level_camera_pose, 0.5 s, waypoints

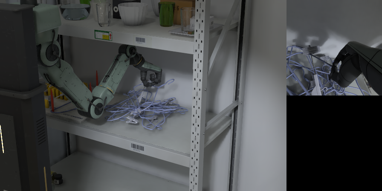R 43 769 2223, 10 99 7, 88 -12 45, 0, tips 23 47 129, 25 63 131, 8 54 76, -14 52 67. Base. Camera 901, 0 35 94, 100 1 0
R511692806510599507588488545000t500500500i500500500m500500500r500500500 B500500500

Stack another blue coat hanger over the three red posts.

R509702800504600501588496547001t503514492i503489493r500500501 B500500501
